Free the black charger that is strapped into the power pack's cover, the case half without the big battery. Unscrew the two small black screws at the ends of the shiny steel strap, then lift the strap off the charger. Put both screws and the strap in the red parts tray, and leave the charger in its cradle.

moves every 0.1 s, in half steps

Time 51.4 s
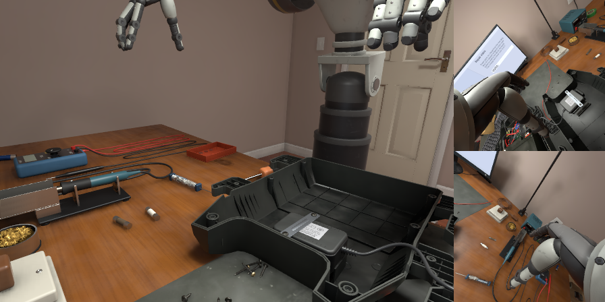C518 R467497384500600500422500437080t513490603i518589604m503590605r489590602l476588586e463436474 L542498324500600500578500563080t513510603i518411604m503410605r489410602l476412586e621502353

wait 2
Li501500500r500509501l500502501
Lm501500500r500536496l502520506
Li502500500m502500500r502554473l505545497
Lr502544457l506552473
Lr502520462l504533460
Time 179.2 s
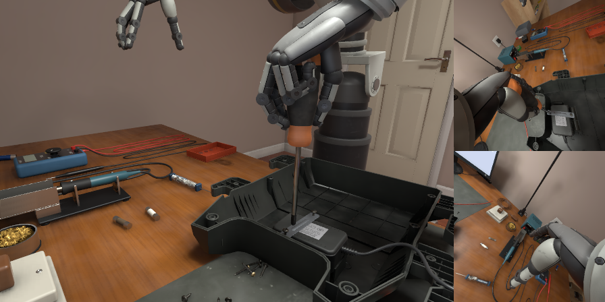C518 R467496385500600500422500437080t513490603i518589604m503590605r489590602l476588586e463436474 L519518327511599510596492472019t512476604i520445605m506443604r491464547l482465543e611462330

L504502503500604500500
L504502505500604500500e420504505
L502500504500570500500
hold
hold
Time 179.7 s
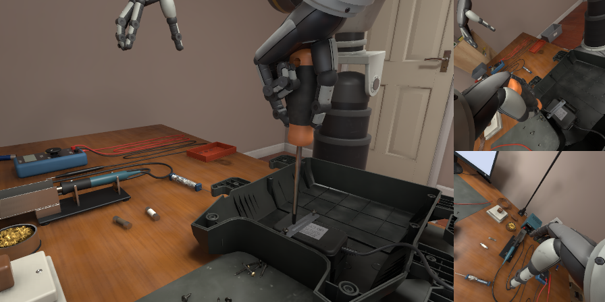C518 R467497385500600500422500437080t513490603i518589604m503590605r489590602l476588586e463436474 L520518327515599501555493417019t512476604i520445605m506443604r491464547l482465543e596464331

L502500499
hold
L491500495
L480502492
L481502493
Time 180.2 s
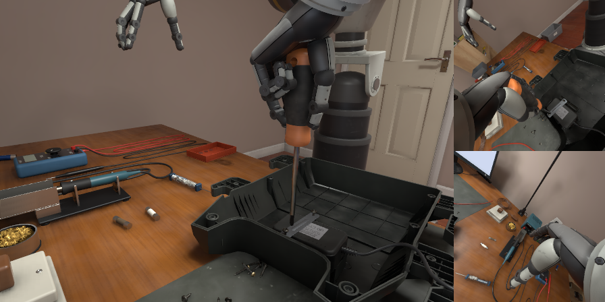C518 R467497385500600500422500437080t513490603i518589604m503590605r489590602l476588586e463436474 L518518326515599501556492417019t512476604i520445605m506443604r491464547l482465543e594464331

L492504497500502500500
L499504498
L503508501
L501512502
L504518503
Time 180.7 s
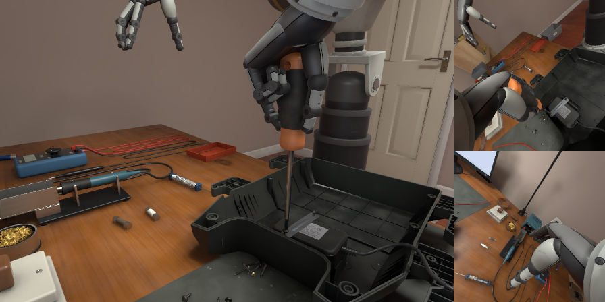C518 R467496385500600500422500437080t513490603i518589604m503590605r489590602l476588586e463436474 L517519326515599501555492417019t512476604i520445605m506443604r491464547l482465543e593464332

L506530504
L510542502501496497500
L509546500501464497500
L508550498501426497500
L510550498503408496500e577506494
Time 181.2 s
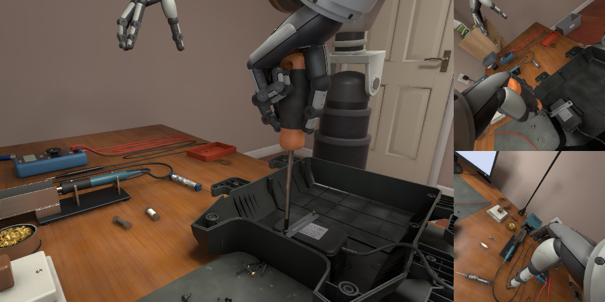C518 R468497385500600500422500437080t513490603i518589604m503590605r489590602l476588586e463436474 L517519326513599503576493435019t512477604i520446604m506444604r491464547l482465543e600465331

L510550498503404496500e572498497
L508550498504410498500e560498500
L511550499504418498500
L511550499504422498500
L509550500503422496500
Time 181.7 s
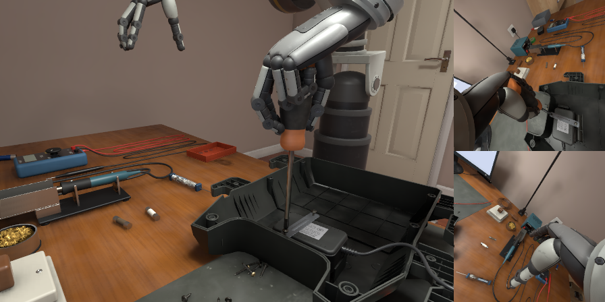C518 R468497385500600500422500437080t513490603i518589604m503590605r489590602l476588586e463436474 L517519326504599512599495510019t512477604i520446604m506444604r491464547l482465543e614461330

L510550502503422496500
L510550502503420496500
L511550499504414498500
L509550500504408498500
L509550500503404496500
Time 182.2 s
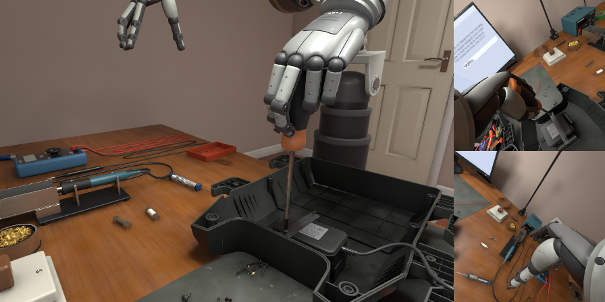C518 R468496385500600500422500437080t513490603i518589604m503590605r489590602l476588586e463436474 L517519326493599513565495576019t512477604i520446604m506444604r491464547l482465543e613464331

L509550500503404496500
L509550500503402496500
L509550500503402496500
L508550503503404496500e431542517
L506550504503430496500
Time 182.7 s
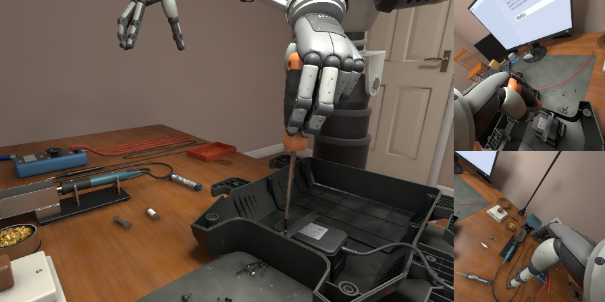C518 R468496385500600500422500437080t513490603i518589604m503590605r489590602l476588586e463436474 L517519325484599504482493598019t512477604i520446604m506444604r491464547l482465543e598472333

hold
L505548502502492495500
hold
hold
L499524498502496495500
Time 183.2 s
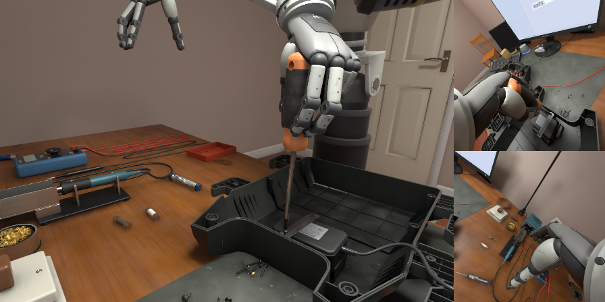C518 R468496385500600500422500437080t513490603i518589604m503590605r489590602l476588586e463436474 L517519325483599501468493594019t512477604i520446604m506444604r491464547l482465543e595474334

L496504495503490496500
L494498496
L497494499
L501492502
L500496500498506501500
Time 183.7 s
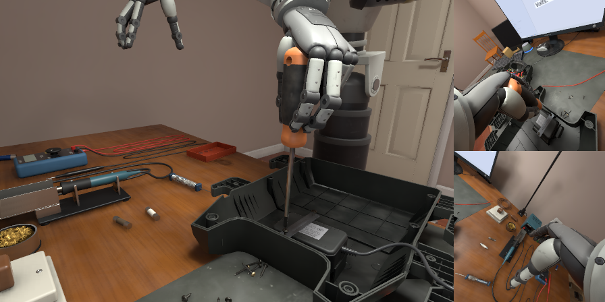C518 R467496385500600500422500437080t513490603i518589604m503590605r489590602l476588586e463436475 L516518324485599502464492593019t512476604i520445605m506443604r491464547l482465543e593473334

L502504499499546498500
L503506501499588498500e568474485
L505504502500608500500
L504502503502612499500
L502504504502610499500
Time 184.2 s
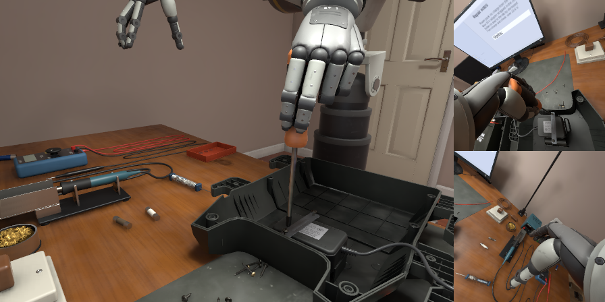C518 R467496385500600500422500437080t513490603i518589604m503590605r489590602l476588586e463436475 L517518325491599511537493593019t512476604i520445605m506443604r491464547l482465543e609468331

L502504504500606500500e551468496
L504502503500598500500
L503498501501590502500
L503500501503584501500e503484496
L503502501502580499500
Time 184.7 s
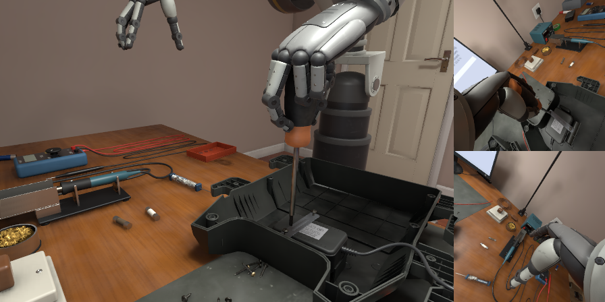C518 R467496385500600500422500437080t513490603i518589604m503590605r489590602l476588586e463436474 L518518326504599514595492530019t512476604i520445605m506443604r491464547l482465543e617461330

L501500502500580500500
L502500504500584500500
L504502505500590500500
L504502505500598500500
L504500505500604500500
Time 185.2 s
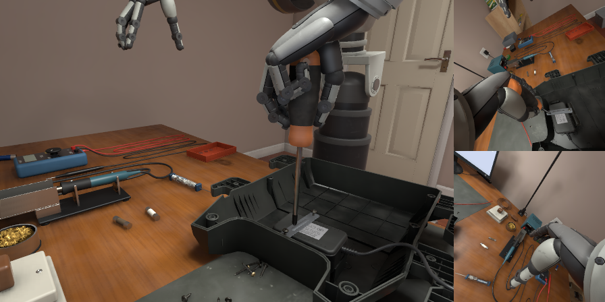C518 R467496384500600500422500437080t513490603i518589604m503590605r489590602l476588586e463436474 L519518327513599507587492451019t512476604i520445605m506443604r491464547l482465543e607464330

L504496505500598500500e424500503
L504496503500562500500
hold
hold
hold
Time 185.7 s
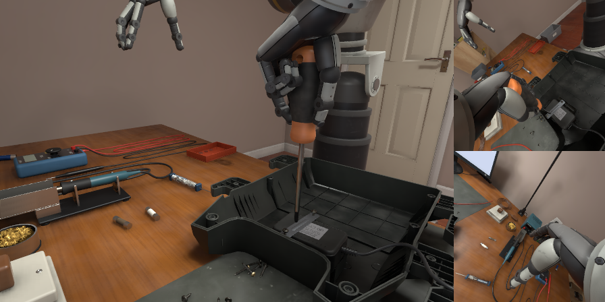C518 R467496385500600500422500437080t513490603i518589604m503590605r489590602l476588586e463436474 L520517327515599501555492417019t512476604i520445605m506443604r491464547l482465543e597464331

L498474501
L497452508498502501500
L496468542487510510500
L493502583475518521500
L493516612472522533500
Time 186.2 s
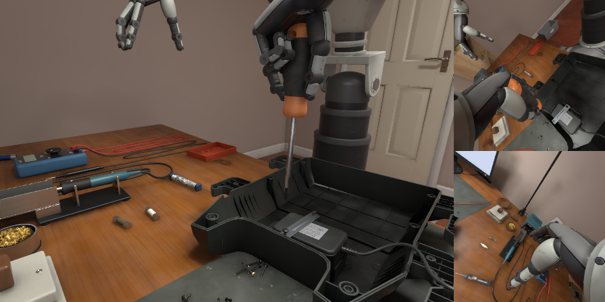C518 R467497384500600500422500437080t513490603i518589604m503590605r489590602l476588586e463436474 L519512336507599490550488414019t512476604i520445605m506443604r491464547l482465543e601462330

L495520624474522543500e554510501
L501526628478520551500e555514505
L505532626482516555500
L506538610486510553500
L507542594490504549500
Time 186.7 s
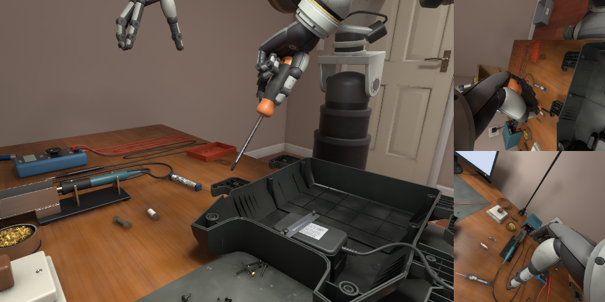C518 R467497385500600500422500437080t513490603i518589604m503590605r489590602l476588586e463436474 L518519368460587472541490410019t512476604i520445605m506443604r491464547l482465543e615468332

L510546582490502545500
L510546573489498543500
L509544566488496541500
L510544564488494539500
L515544559487492537500
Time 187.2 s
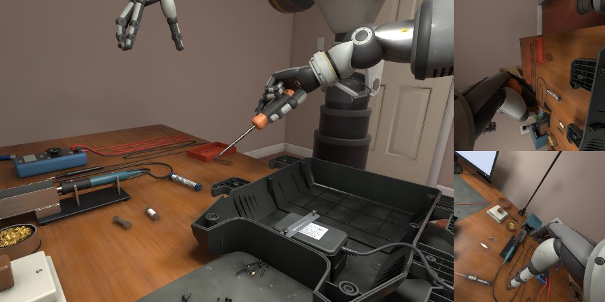C518 R467497384500600500422500437080t513490603i518589604m503590605r489590602l476588586e463436474 L519530387431563464546499411019t512476604i520445605m506443604r491464547l482465543e625489343

L520544557484488536500
L521544554482486537500
L521544548481488534500
L521544539481488525500
L518544533482488522500
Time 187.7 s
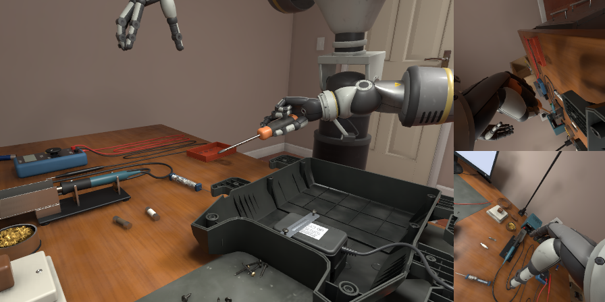C518 R467497385500600500422500437080t513490603i518589604m503590605r489590602l476588586e463436474 L524541400421533449555501416019t512476604i520445605m506443604r491464547l482465543e643511376

L515542533482488522500
L515558522485492514500
L510582502491496504500
L504584489
L499560489
